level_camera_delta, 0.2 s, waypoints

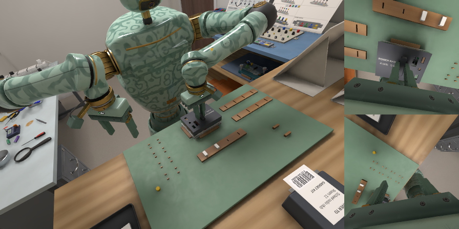R -226 352 326, -1 100 1, -96 -1 28, 78. L 18 459 461, 0 100 -1, -88 0 -48, 13. Base. Camera 533, -14 68 72, 98 20 0

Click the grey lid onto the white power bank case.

R500501501 L499514501500501500487 B500500500
